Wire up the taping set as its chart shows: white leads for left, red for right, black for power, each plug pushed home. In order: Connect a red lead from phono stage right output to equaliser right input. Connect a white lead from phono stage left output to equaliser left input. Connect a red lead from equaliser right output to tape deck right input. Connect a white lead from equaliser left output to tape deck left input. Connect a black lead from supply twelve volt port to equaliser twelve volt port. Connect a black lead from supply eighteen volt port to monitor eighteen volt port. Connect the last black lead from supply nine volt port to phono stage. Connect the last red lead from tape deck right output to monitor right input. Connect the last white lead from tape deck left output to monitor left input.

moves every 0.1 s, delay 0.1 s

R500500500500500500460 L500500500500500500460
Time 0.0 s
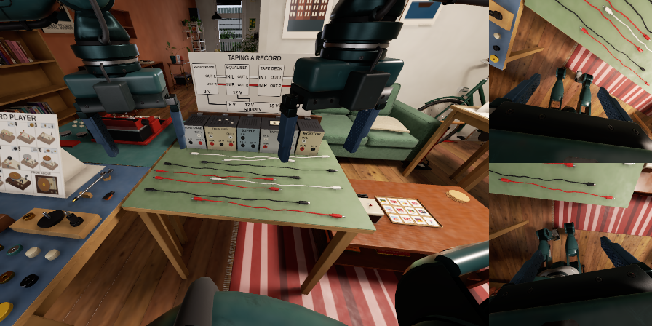C538 R531540306501600500597499523110e603499290 L456544314500600501597500524110e399502266

R505505503502504500460 L493504497501497501460
R512513507504510499460 L482511492503491503460
R517518510505513498460 L474515488504487504460
R519520511506515498460 L470517487504485504460
R520521511506516498460 L469519486505484505460
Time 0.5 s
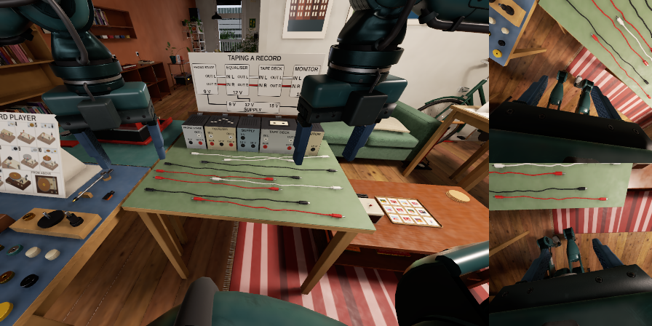C538 R538547310503600507600496504072e608504289 L446551310495600506591503541073e391504259

R520520511507516498460 L469519486505483505460e481505477
R520520511507516498460 L469518486505484505460e482505476
R520520511506516498467 L468518485504484505465
R521520511506516498500e510511494 L468518485504484505500
R521520511507515497500e509510494 L468518486505484505500
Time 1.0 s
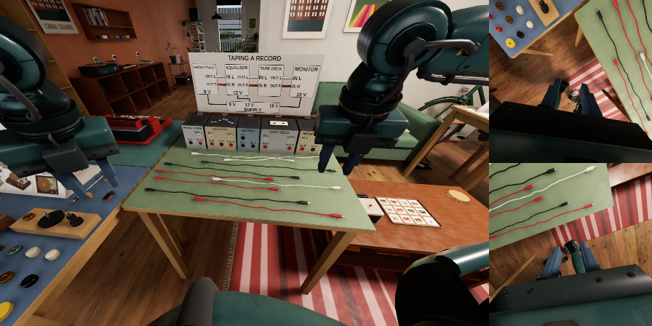C538 R548558316510598516597494476031e614510287 L430560302484598511576505565033e383508249

R520520511507515497500e508511496 L468518485505484505500
R520520511506516498500 L468518485504484505500
R520520511506516498500 L468518486504484505500
R521520511506516498500 L469518485505484505500
R521520510507515498500 L468518484505484506500
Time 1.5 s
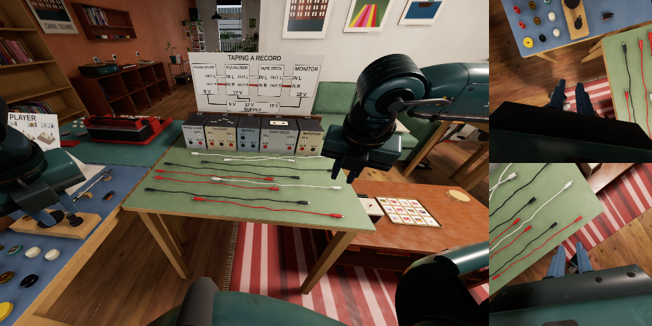C538 R559569322520595523585495447021e619517284 L412570294471595512552504585020e374516236

R520520510507515498500e507519499 L468518485504484506500e490517478
R520519510506515498500 L470517486504484505500e493516480
R520518510506515498500 L473516487504486504500
R514513507505511498500 L481511490503490503500
L492504496
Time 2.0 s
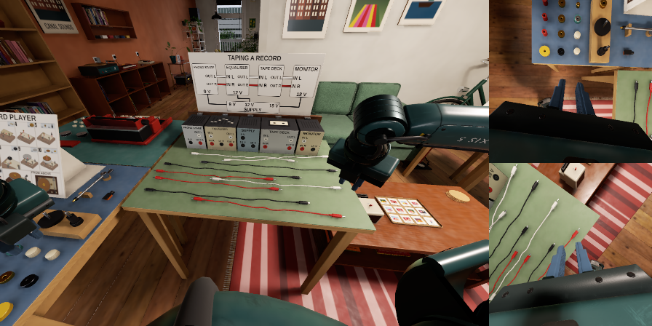C538 R570580327531591527567499425021e623526283 L396580286460591510525501597020e370527224

hold
R500500500
hold
B504501498
B514503492
L500501501 B527506484
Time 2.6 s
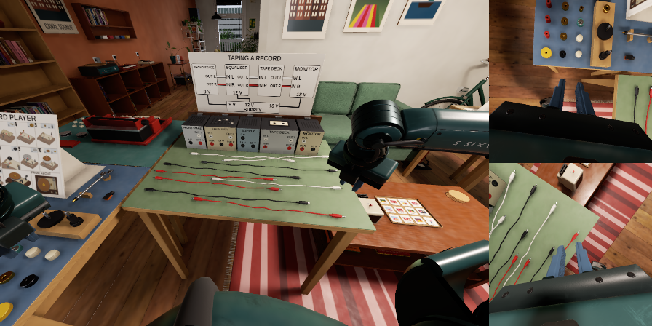C538 R571580328532590528565500424021e623526284 L395580285459591510523500597020e369528223

B539509477
B549510472
B555511468
B559512466
L500500500 B559512466
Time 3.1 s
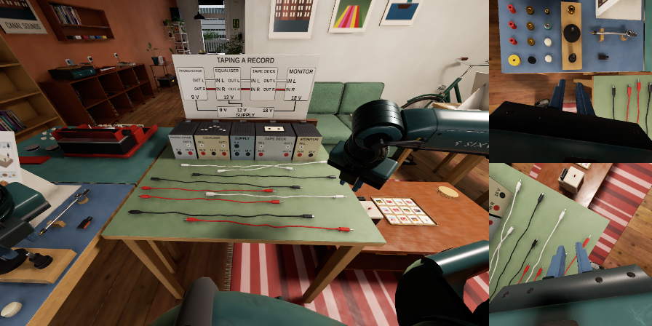C538 R571580328532591528565500424021e623526284 L396580285459591510523500597020e369528223

B556512468
B549510471
B540508476
B528506483
B516504491
